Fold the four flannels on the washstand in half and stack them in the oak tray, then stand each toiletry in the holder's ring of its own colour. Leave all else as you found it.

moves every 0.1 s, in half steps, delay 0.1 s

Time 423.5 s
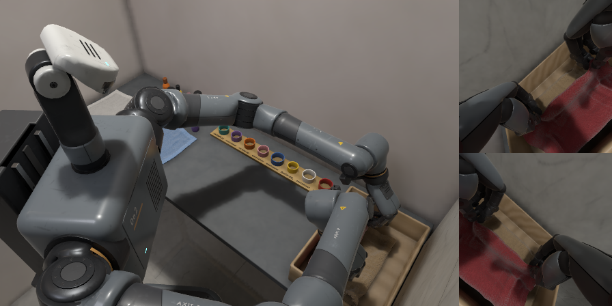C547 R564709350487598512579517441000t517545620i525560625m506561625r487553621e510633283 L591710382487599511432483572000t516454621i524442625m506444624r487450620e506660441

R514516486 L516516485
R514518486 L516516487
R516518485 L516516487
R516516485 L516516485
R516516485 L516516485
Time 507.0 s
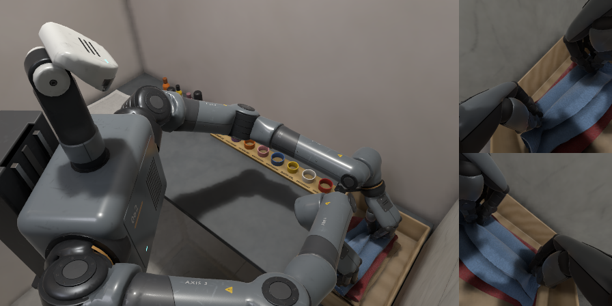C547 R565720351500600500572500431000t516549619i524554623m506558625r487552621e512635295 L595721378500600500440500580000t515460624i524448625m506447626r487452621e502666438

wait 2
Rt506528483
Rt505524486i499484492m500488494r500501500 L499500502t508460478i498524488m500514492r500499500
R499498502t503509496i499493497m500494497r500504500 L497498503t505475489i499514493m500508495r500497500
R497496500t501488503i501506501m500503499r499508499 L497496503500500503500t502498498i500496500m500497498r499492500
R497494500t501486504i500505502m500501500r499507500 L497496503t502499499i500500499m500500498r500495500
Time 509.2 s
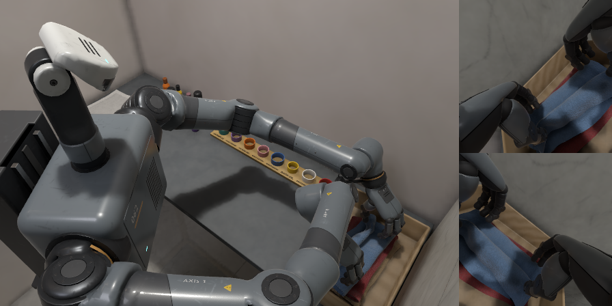C547 R564712352499600500571500430040t517519624i526575625m506575624r485575621e513631294 L594712379499600500439499579040t517482624i526426624m506425625r485425621e502664441

R500492500 L500492500
R500494500 L500494500
R500496500 L500496500
hold
R500498500 L500498500
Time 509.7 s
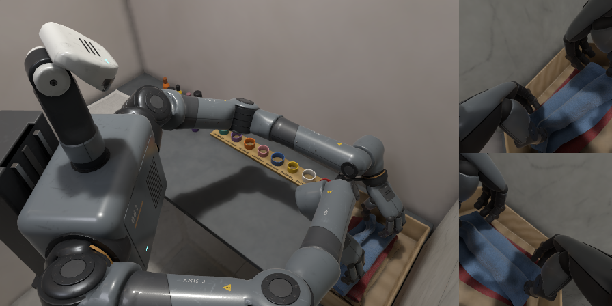C547 R564710352499600500571500430040t517519624i526575625m506575624r485575621e513630294 L594711379499600500439499579040t517482624i526426624m506425625r485425621e502663441

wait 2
R500502500498502499500t500498500i500502500m500503500r500502500 L499502502498500499500t500502500i500497501m500498500r500497500
Rt500493500i501506500m500507500r499506500 Lt500506500i501493501m500493500r499493500
R497504503500502497500 L499504504497500497500t500506500m500494500
R496506505498500496500 L500504506495498496500
R496508505495500496500i500502500r500502500 L499508504495498496500
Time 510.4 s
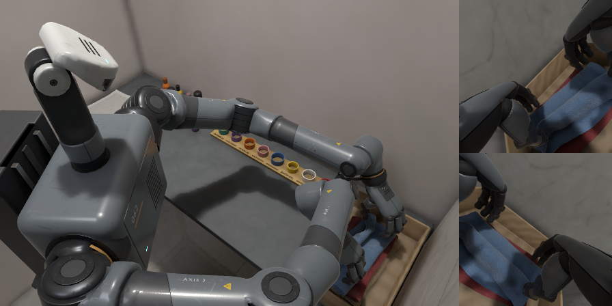C547 R564711352501600499570499429051t517513624i527580625m506581624r484581621e513630295 L594712379501600498439502579051t517487624i527419625m506419625r484419621e501664443

R496508505495502496500 L498510506495498496500
R497510503498502496500 L499510504495498496500
R497510500498502496500 L499510502495498496500
R497510500497502497500 L499512502495498496500
R500512500 L499512502
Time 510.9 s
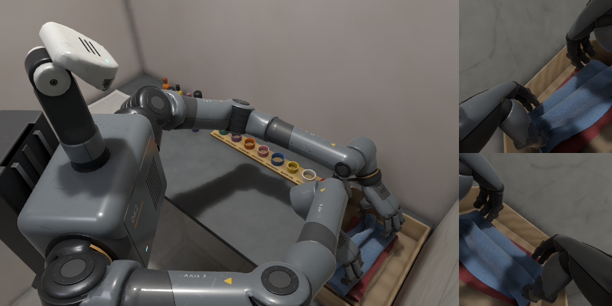C547 R563714352505600496569494428053t517512624i527581625m506582624r484582621e513632298 L594714380505600494438507578053t517488624i527419625m506419625r484418621e498667444

R500514500498500499500 L500514500
R500514500 L498514499
R500514500 L498514499
R498516499 L500516500e500502503
R498516499 L500518500e500502503
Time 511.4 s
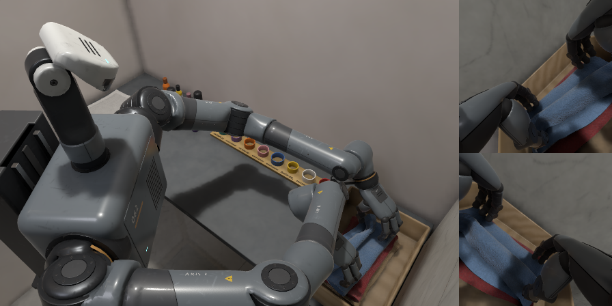C547 R564717353505600495569493428053t517512624i527581625m506582624r484582621e513634299 L593718380505600493437508577053t517488624i527419625m506419625r484418621e498668444

R500516500 L500518500
R500516500 L500516500
R499516502 L500516500
R499510502 L500512500
R500506500 L500508500
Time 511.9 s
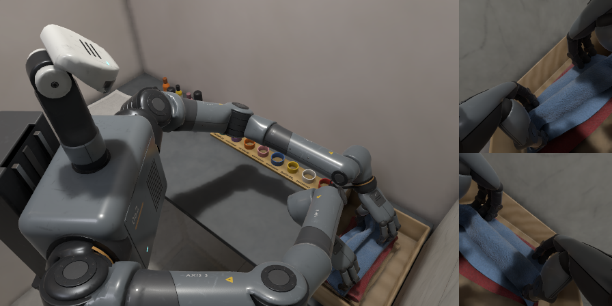C547 R563722353505600495569493428053t517512624i527581625m506582624r484582621e512636300 L594723381505600493437508577053t517488624i527419625m506419625r484418621e498669443

R500504500
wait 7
Rm500500501
hold
hold
R500502500m500499500 L500502500r500501500
R500504500t500499500i500501500m500501500r500501500 Lt500502500i500498500m500498500r500499500
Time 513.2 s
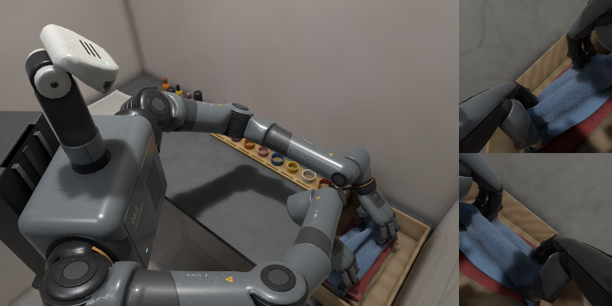C547 R564723353505600495569493428053t517512624i527581625m506582625r484582621e512637300 L594723381505600493437508577053t517488624i527419625m506419625r484418621e498669443

R501504498 L500502497
Rt500498500i500503500m500503500r500503500 L501502496t500502500m500497500r500498500
R503500497t500498500m500503499 L504502495t500504500i500497499m500496500r500497500
R504500495t500497500i500503500m500503499 L504500495i500496499m500495500
Rt500497500i500504500m500504499r500502500 L504500495t501506500i501494499m500494500r500496500
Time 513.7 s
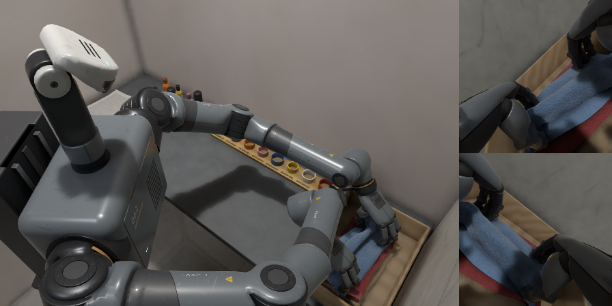C547 R564723352505600495569493428058t517510624i527584625m506584624r484584621e512637300 L594723380505600493437508577060t516491624i527416624m506415624r484416621e499669442

R503502497i500504500m500504500r500502500 L502502494
R503502497t500497500i500505500m500505500r500503500 L502502494t501507500i501494500m500494500r500496500
R503500497t500497500i500505500m500505501r500503500 L503500497m500495500r500497500
R503500497502500501500m500505501 L503500497502500501500t500507499i500495500m500493499r500496500
R503500497t500497500i500504500m500505500r500503500 L504500495t499504499i500496500m500494499r500495500
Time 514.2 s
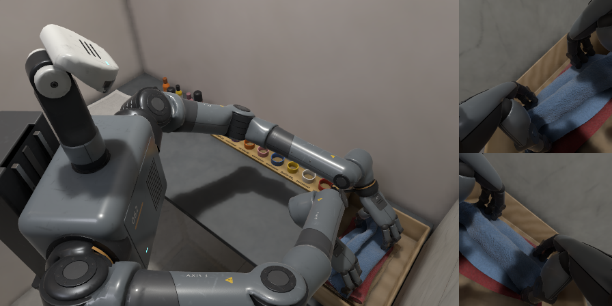C547 R565723352505600495569493428068t516506624i528590625m506590625r484588621e512637300 L595724379505600494437508577075t517499624i528408624m506407624r484411621e499669441

R503502497i500503500 L504500495t499502500m500494500
R503502497t500496500i500504500m500504500r500503500 L504500495t500501500i500497500m500495500r500496500
R503500497 L504500495i500497500m500496500r500496500
R503500497t500497500i500504499m500503500r500503500 L504500495t500502500i500496500m500496500r500496500
R503500497 L504502495502500501500t500503500r500496500
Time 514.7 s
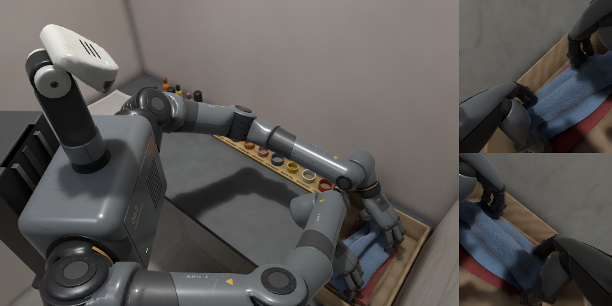C547 R565723351505600495569493428077t516501624i528595624m506595625r483592621e512637299 L596724378505600494437507577085t517503623i528402624m506399624r483404621e500669440

R503500497t501497500i500503500m500503500r500503500 L504502495i500499500
R503500497 L503500497t500503500i500499500m500497500r500497500
R503500497t500497500i500502500m500503500r500503500 L503500497i500498500
R503500497t500498500 L504500495t500504500i500496500m500496500r500496500
R503502497 L502500494i500496500
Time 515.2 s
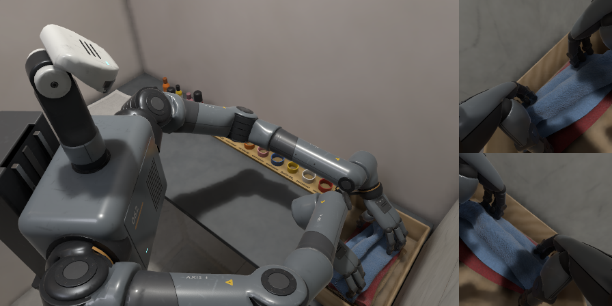C547 R566723350505600495569493428083t517498624i528598624m506598624r483596621e512637299 L597724377504600495437507577093t517507623i529399624m506397624r483400621e501669438

R503502497i500499500 Lm500498501
Li500500501
Rm500499500 Lm500500501
Ri500499500 Lm500501500
L500500500502500501500m500502500
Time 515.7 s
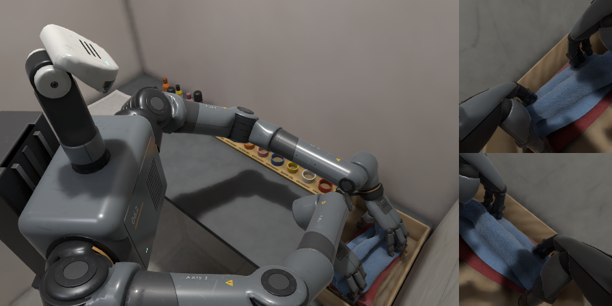C547 R566723350505600495569493428083t517497624i528597624m506598624r483596621e512637299 L597724376504600495437507577096t517509623i529399625m506395625r482398621e502669438

hold
R500498500i500499500m500499500
R499496502i500499501 L500498500m500502499
R499492502 L500492500498500499500i500499499
R500488500 L500488500
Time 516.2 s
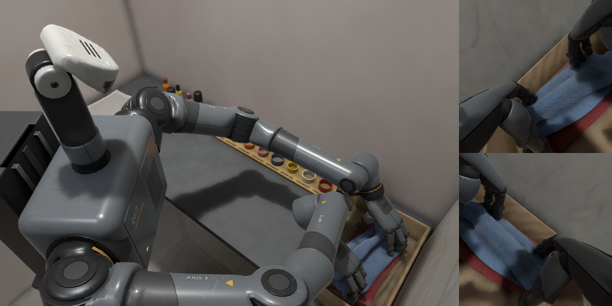C547 R566722350505600495569493428083t517497624i528596625m506597624r483596621e512636299 L597723376504600495437507578094t517509623i528400625m506398624r482398621e502668438

R500486500498500499500t500505500i499494500m500494500r500495500 L499486502t500494500i500503499m500504500r500505500
R500484500t500510500i499490499m500489500r501490500 L500482500498500499500t500488501i499507499m500509501r501510500
R500482500497498497500t500511500i499490499m500488500r501488500 L500482500t500487500i499508499m500513500r501511500
R500482500t500511500i499490500m500488500r501488500 L500484500497500497500t500489500i499509499m500512500r501511500
R499486502498500499500t500510500m500495500r500495500 L500484500t500490500i499511500m500512500r501511500
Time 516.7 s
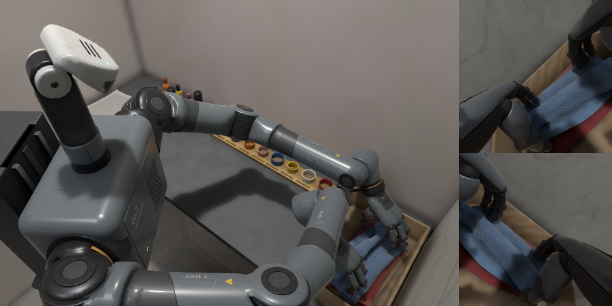C547 R566718350506600494570491429056t517510624i527583625m506582624r484582621e513634298 L597718376506600493437509577066t517494624i527411625m506412624r484412621e501668440

R500486500498500499500t500503500i499494500m500495500r500495500 L500486500498500499500t500488500i499512500m500512500r501512500
R500488500497500497500t500502500i500496500m500496500r500496500 L500486500498500499500t500496500i500501500m500501500r500505500
R500488500t500498500i500499500m500499500 L500488500497500497500t501483498i499507499m500503499r500504500
R500492500497500497500t500509499i500495500m500498500 L500492500t500500499i500504500m500504500r500503500
R500492500497500497500t500501500i500499500 L500494500497500497500t500499500m500505500
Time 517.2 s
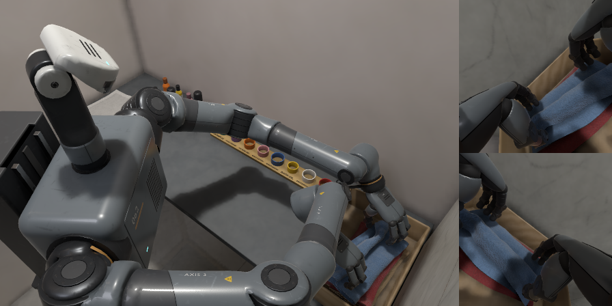C547 R566715350508599492569488429048t517514624i526578625m506579624r485578621e513632299 L597715376507599491437511577042t517480623i526422624m506420624r485421621e501667441

R500494500497500497500t500505500i500497500m500498500 L501494498495500496500t500498500i500503500m500501500
R503494500497500495500t500499500i500501500m500499500 L501496498495500496500t501481497i499509498m500503499
R504496498497502495500 L503496497495500496500t500501500i500499500m500501500
R504496498495502496500 L504496495495500496500i500497501
R504496498495502496500 L505496494495500496500
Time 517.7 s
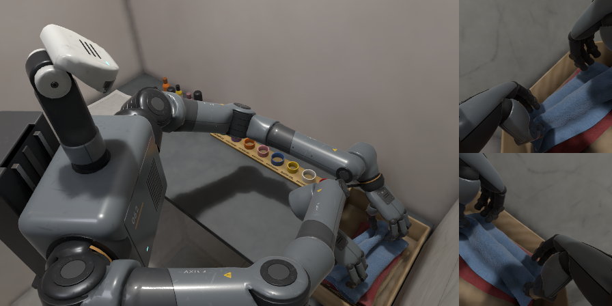C547 R567713349512599488568483429044t517516623i526577625m506577624r485578621e513631300 L598714376511599487438517577038t517479623i526424625m506423624r485422621e500668442

R505498497495500496500 L505498497495500496500i500499500
R505500497497500497500 L505498497
R501500498497500497500 L503498497498500499500
R501500498 L501498498498500499500
R500500500 L500500500
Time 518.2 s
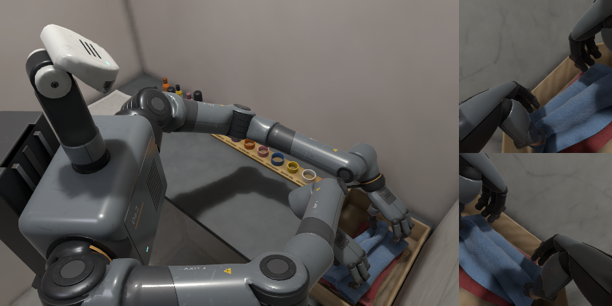C547 R568713349514598485567479429045t517516623i526577625m506577624r485578621e513631302 L599714375513598484438520576044t517483623i526423625m506423624r485422621e500669441

hold
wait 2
R500502500 L500504500
R500506500 L500506500
R500510500 L498512499
R500514500 L498514499
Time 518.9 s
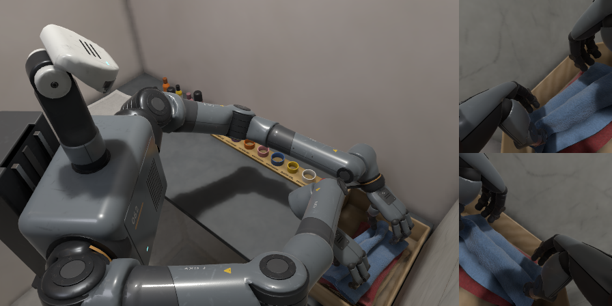C547 R568714349514598485568479429045t517516623i526577625m506577624r485578621e513632302 L599715375513598484438520576044t517483623i526423625m506423624r485422621e500669441

R500516500 L500516500
R498514499500502500500 L500516500
R498514499 L498518499
R500516500 L498518499
R500516500 L499516502
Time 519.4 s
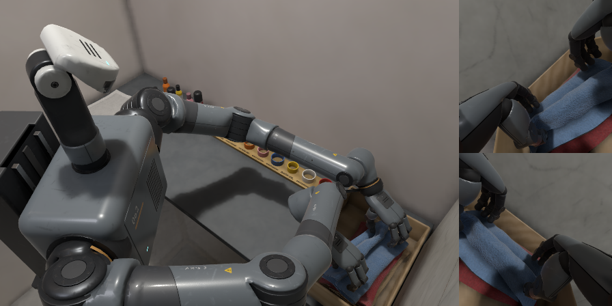C547 R568718349514598485567480429045t517516623i526577625m506577624r485578621e513634303 L599719374513598484438520576044t517483623i526423625m506423624r485422621e499671440

R500514500 L499516502
R499514502 L500516500
R499514502 L500516500
R500512500 L498512499
R500508500 L498508499
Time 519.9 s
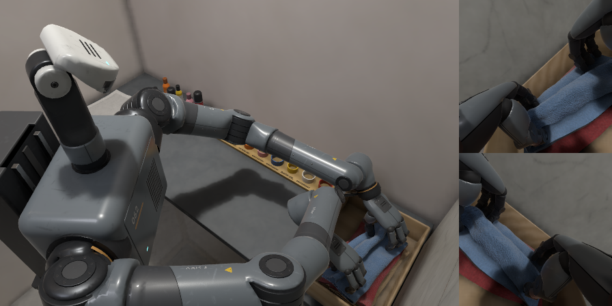C547 R568722349514598485567479429044t517516623i526577625m506577624r485578621e512637304 L599723375513598484438520576044t517483623i526423625m506423624r485422621e499672439

R498504499
L500504500
hold
Rt500499500
hold
Lt500501501
R501502498
hold
Rt499498501
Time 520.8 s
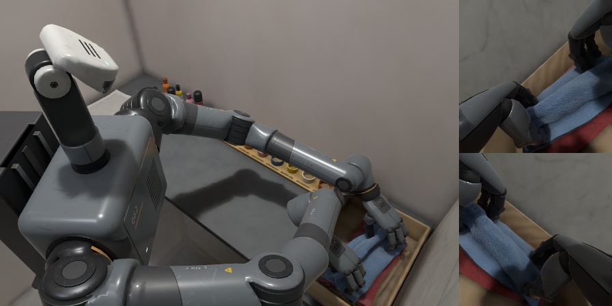C547 R568723349514598485567480429045t517516624i526577625m506577624r485578621e512637304 L599724375513598485438520576043t517483624i526423625m506423624r485422621e499672438

hold
Lt499502500
Rt499499500
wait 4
Lt500502499
Rt499499499
hold
Lt500502500
Lt500501500r500501500
R500504500
Rt500499500i500501500m500501500r500501500 Lt500502501i500498500m500499500r500499500
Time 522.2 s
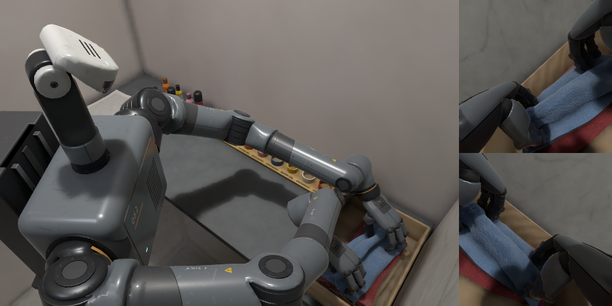C547 R568723349514598485567480429045t517516623i526577625m506577624r485578621e512637304 L599724375513598485438520576044t517483623i526424625m506423624r485423621e499672438

R500504500
Rt500497501i500502500m500502500r500502500 L501502498t500504501i500498500m500498500r500498500
R501502498m500502500 Lt500505500i500498500m500497500r500498500
Rt499496501i500502500m500502500 L501504498502500501500t500505500m500498500
R501502498502500501500t499495500i500503500m500503500r500502500 L501504498t500507500i500497500m500497500r500497500
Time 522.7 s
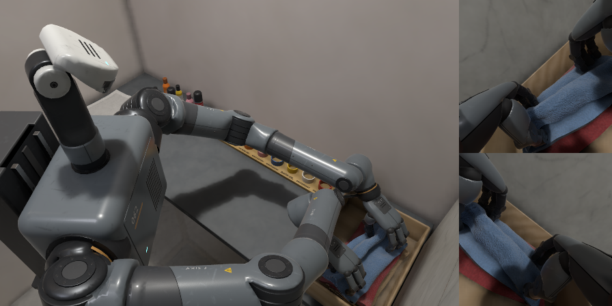C547 R568723349514598485567480428048t517515624i526579625m506579624r485579621e512637304 L599724374513598485438520576048t517486623i526421625m506421624r485421621e499672438

Lt500506500i500498500m500499500r500498500
Rt500494500i500503500m500504501r500503500 L500504500502498501500t500508500i500496500m500496500r500496500
Rt500495500r500502500 L500504500t500506500i500498500m500498500r500498500
Rt500494500i500503500m500504500r500502500 L500504500502500501500t500509500i500496500m500496500r500496500
Rt500495500m500504500r500502500 L502504501t500507500i500498500m500498500r500499500
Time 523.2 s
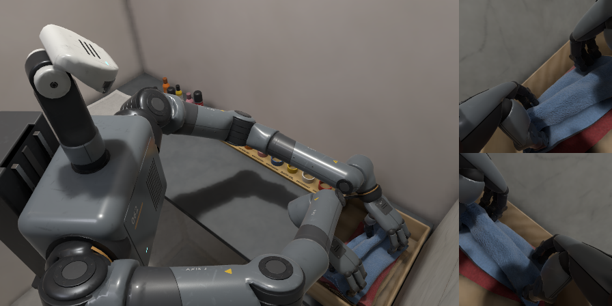C547 R568723348513598486567480428056t516510624i527582625m506583625r484582621e512637304 L599724374512598486438519576056t517490624i527418625m506417624r484417621e500672437

R501500498t500495500i500502500m500504500r500502500 L503504500502500501500t500510499i500496500m500496500r500496500
R501500498502500501500t500495500i500502500m500504500r500503500 L502504501503500503500i500498500m500498500r500498500
Ri500502500 L500504500t500510499i500496500m500496500r500496500
Rt500496499i500503500m500501500r500503500
L500504500502500501500t500509500i500496500m500494501r500496500
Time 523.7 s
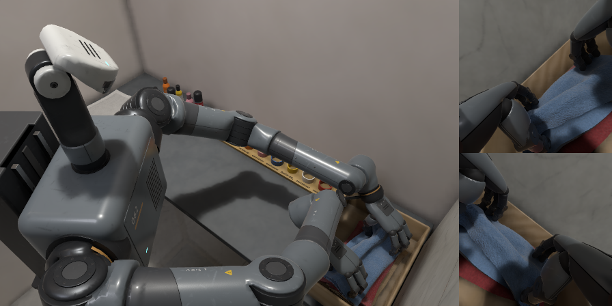C547 R568723348513598487567481428066t516504624i527585625m506588625r484586621e512637303 L600724373511599487438517576068t517497623i527413625m506413624r484413621e501671436

Ri500499500r500499500 L502504501t500508500m500495501
Rt501500500r500499500 L502504501502500501500t500509499i500496500m500493500r500496500
R503500500502500501500i500501500m500501500r500501500 L500504500m500494500r500496500
Rt500501501i500504500r500503500 L500504500500500503500t499507499i500496500r500496500
Rt500501501 Lt499506499i500496500m500498500r500496500
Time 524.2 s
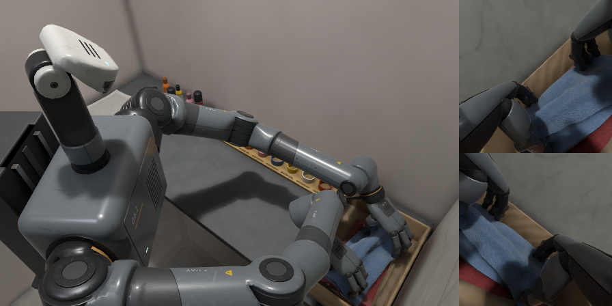C547 R568723348512598487567482428067t517503623i527586625m506588625r484587621e512637303 L600724373510599488437515576081t517504623i528408625m506405625r483407621e501670435

Rt500500501i500504500m500503500r500503500 L503504500502500501500
Rt500499500r500503500 Lt500505499i500497500m500499500r500497500
R501502498t500498500i500503500m500504500r500503500 L502502501502500501500
Rt500497500 L502502501502500501500t499503500m500499500
R500500500502500501500i500501500m500501500 Lt499502500i500499500
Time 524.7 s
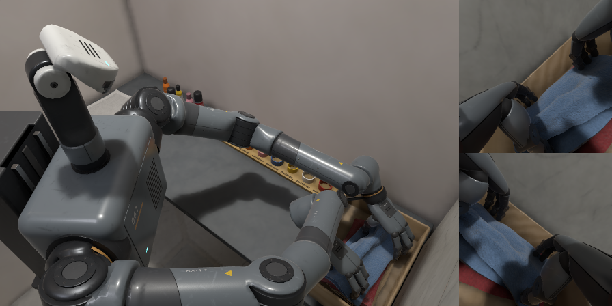C547 R569723348512598487567482428072t517503624i528591625m506592625r483591621e512637303 L600724373508599490437513577088t517508623i528404625m506404625r483404621e502670434

R500500500 Lt499500500
Rt500498500 Lt499499500
Rt501506500i500496500m500498500r500495500 Lt499499500
Rt501512501i500493501m500496500 Lt499497501i500502500m500501500r500501500
R500496500t501509501i500496501m500498500r500497500 L500498500500502500500t500494501i500503500r500505500
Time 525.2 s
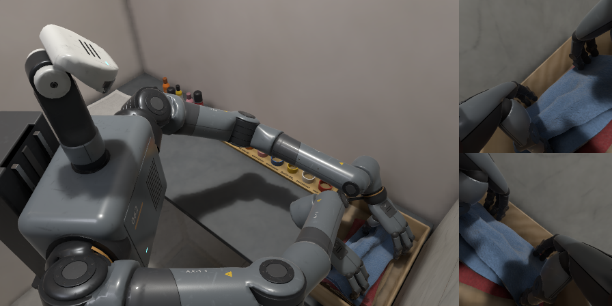C547 R569723348512599488567483428067t517505624i527588625m506590625r484588621e512637303 L600724373508599490437513577087t517507623i528403625m506403625r483404621e502670434

R500488500t500499500i500502500m500502500r500504500 L500492500498504499500t500479502i499510501m500505500
R502480501499502502500t499490499i501508499m500505500r499507500 L500482500500506497500t501466501i499517502m500509500r500504500
R500474500t499489499i501508499m500505500r499507500 L500476500500508497500t501466498i499518500m500511499r500503500
R499468502500502503500t500493499 L500466500500512497500t501481497i499511499r500505500
R498462499502504501500 L497462500498514499500t501486495i499516497m500518499r501509500
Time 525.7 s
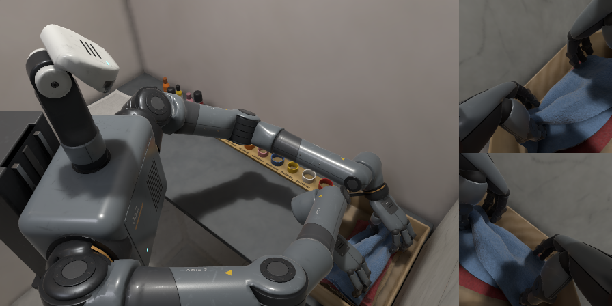C547 R568718348510599487567484427078t516499624i528594625m506594625r483594621e513634302 L600719373509599490442514581036t518471623i526423625m506415624r484410621e503668436

R497460500502502501500 L496460502498510499500t500498498i499510498r501513500
R496462502500500503500 L495462503498506499500t499514502i500498500m500506501
R497462500500496503500 L491462508500500500500t498522503i501486501m500492501r500501500
R496468499503492503500e499484476 L488468511503494503500t499524502i502481501m500485501r499491500e494486526
R496482499502494501500 L492482506t499521500i502482500m500482500r499485500
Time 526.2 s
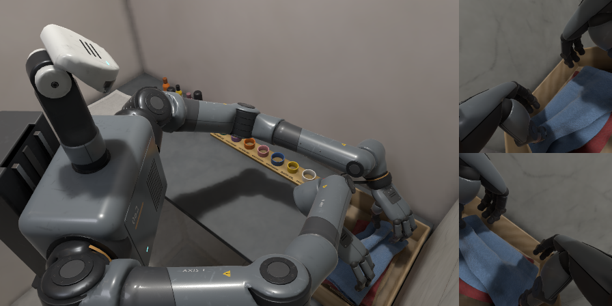C547 R567708349509599489568486428080t517499623i528595625m506595625r483595621e513628298 L598709375509599489445514582051t517486624i527419625m506419625r484418621e503665440

R497496497 L497494500500498500500t500516500i501486500m500486500r499486500
hold
hold
hold
hold
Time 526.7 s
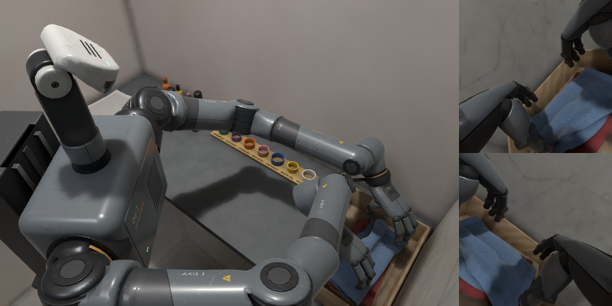C547 R567707348509599489569486429080t517499623i528595625m506595625r483595621e513628297 L598708375509599490444514582080t517502624i528405625m506405625r483405621e503664441

R496492499502498501500t500501500i500499500r500499500 L496492502502498501500i500501500m500501500r500502500
R494486498502496501500t500503500i500497500m500497500r500498500 L493486505502496501500t500497500i500502500r500503500
R491478498503494503500t500508501i500495501m500498500r500497500 L488476508502494501500t501483501i499510501m500505500
R487470500503492503500t500502500i500498500r500498500 L481470510503492503500t500498500i500504500m500504500r500503500
R482464500505492504500t500505500i500497500m500499500r500497500 L475464510505492504500t500499499
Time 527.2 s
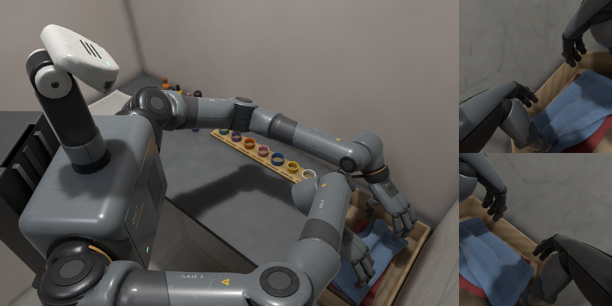C547 R565703348508599491572488432072t517504624i528591625m506593625r483592621e512624293 L595704376508599491441512580066t517492625i527412626m506409625r483408621e501663445

R477464499505492504500t500513500i499492500m500496500r500497500 L472464511505492504500t500499500i500501500m500502500r500503500
R476466501505492504500t499500500i500499500m500499500 L470466511505492504500t500503499i500500499r500501500
R473470501505492504500t500511500i500494500m500495500r500497500 L470468511505492504500t500500499i500499500m500500499r500503500
R473470501505494504500t500495500i500501500m500497500 L468468510505494504500t500490500i500505500m500503500
R470470501502496504500t500498500i500499500r500498500 L467470508503496505500t500499500i500502500m500502500r500501500
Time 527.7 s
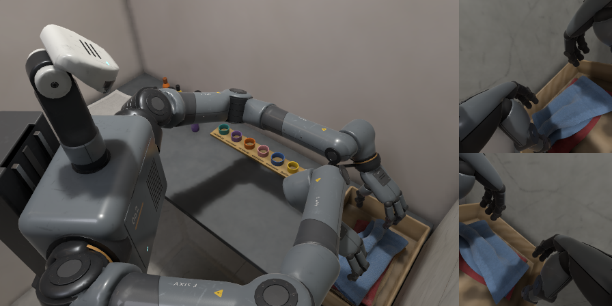C547 R558694348505600496577494437058t517512624i527585625m506588625r484588621e511618286 L587695379505600496435506575066t517494624i527412625m506411624r484411621e498661452

R466472503502496504500m500498500r500498500 L462474507502496504500t500498500i500501500m500501500r500503500
R463474503505496504500t500500499i500498500m500497500r500498500 L459476508502496504500t500490499i500505500m500505500r500504500
R461476503503496503500t500503500m500499500r500497500 L458476506505496504500t500500499i500502500m500502500r500501500
R459476502502498504500t501516499i499492500m500496500 L456474505t500495500i500504500m500503500r500502500
R461480503502498504500t500502500i500499500m500499500r500498500 L458480506502498504500t500504500i500499500
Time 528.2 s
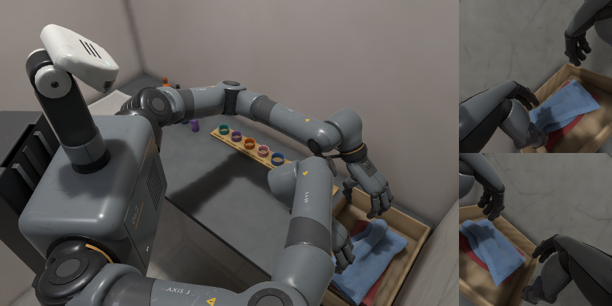C547 R548687349502600499580498440056t517512624i527583625m506585625r484585621e509614282 L576688381502600499432502573056t517488623i527417625m506415625r484414621e493658458

R463482503t500497500m500499500 L461484506502498504500
R469488502502500501500 L471488504t500503500
R480492502502500501500 L480492502
R490496499 L488496498
hold
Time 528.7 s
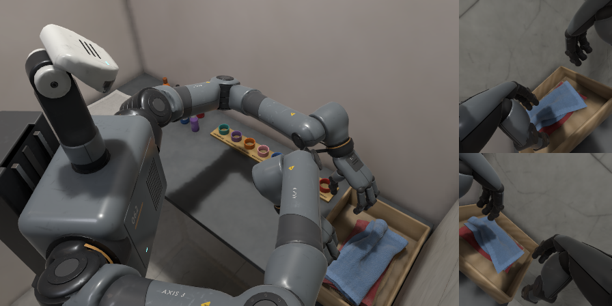C547 R541684350501600500580499440058t517510624i527583625m506584625r484584621e508612280 L568685382501600500431501573058t517490624i527416625m506416625r484415621e490657462

L500500500
hold
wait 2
R499500502
hold
hold
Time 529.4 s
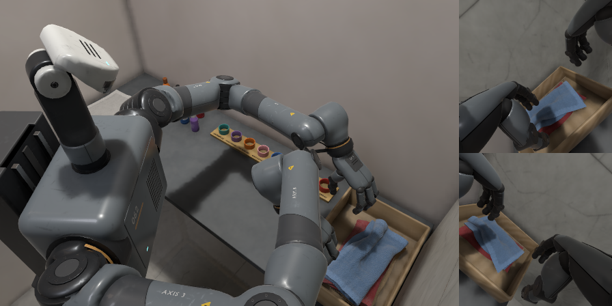C547 R541684350500600500580500440058t517509624i527583625m506584625r484584621e508612281 L569685382500600500431500573058t517490624i527416625m506416625r484415621e490657462

hold
B496500500
B485500500
R497498500 B470500499
R489494501500500500500 B457500499
R486492501 B448500499
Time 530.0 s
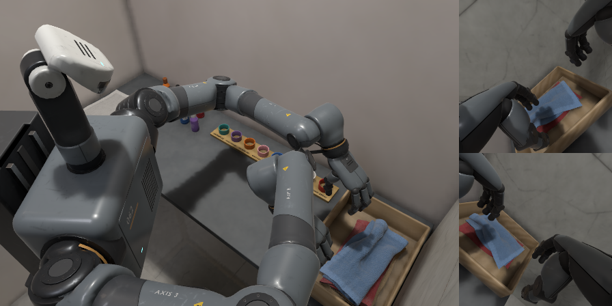C547 R534685350500600500580500440058t517509624i527583625m506584625r484584621e497612281 L561686382500600500431500573058t517490624i527416625m506416625r484415621e479657462

B443500499
B444500499
B449500499
B460500499
B473500499
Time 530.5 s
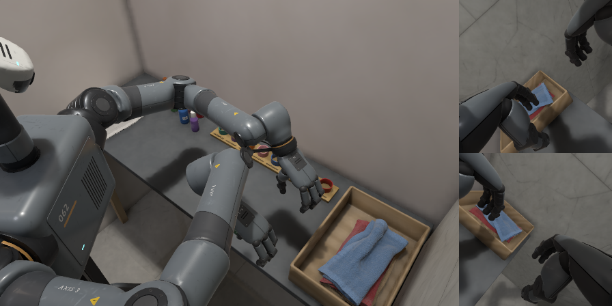C547 R503683352500600500580500440058t517509624i527583625m506584625r484584621e469612283 L531685384501600500432501573058t517490624i527416625m506416625r484415621e451657464

hold
B499500504
B501500510
R506504500 B500500518
B500500525
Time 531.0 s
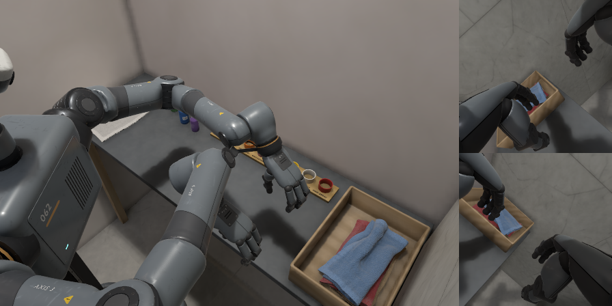C547 R500684354500600500581500441058t517509624i527583625m506584625r484584621e468612285 L527686386500600500431500572058t517490624i527416625m506416625r484415621e446657465

R492496503 L492494503500500500500 B500500533
L497498503 B500500539
L503502503 B500500544
B500500549
B500500555
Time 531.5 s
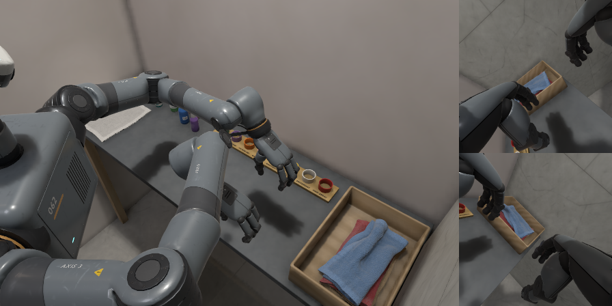C547 R499684370500600500588500453058t517509624i527583625m506584625r484584621e478612299 L521685406500600500421500562058t517490624i527416625m506416625r484415621e429657474

L496498502 B500500560
R497498503 B500500565
B500500569
B500500573
B500500577
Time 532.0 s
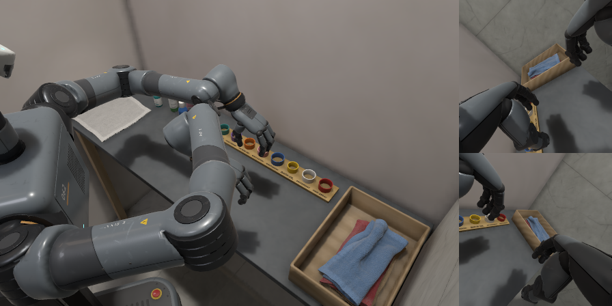C547 R492684399500600500597500475058t517509624i527583625m506584625r484584621e489612325 L506685439500600500409500541058t517490624i527416625m506416625r484415621e399657483

B500500580
B500500582
B500500584
B500500586
B500500586
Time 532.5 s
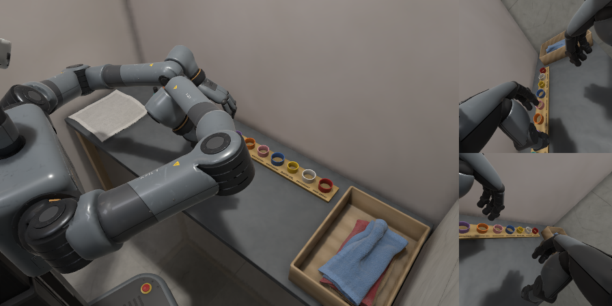C547 R475684431500600500600500505058t517509624i527583625m506584625r484584621e494612361 L476685473500600500401500512058t517490624i527416625m506416625r484415621e360657484

B500500586
B500500585
B500500584
L498500499 B500500582
B500500581
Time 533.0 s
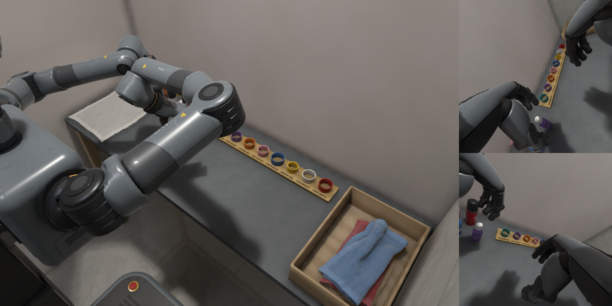C547 R447684457500600500593500536058t517509624i527583625m506584625r484584621e488612396 L435685498500600500402500480058t517490624i527416625m506416625r484415621e322657472

B500500577
B500500573
L501498498 B500500568
B500500565
B500500560
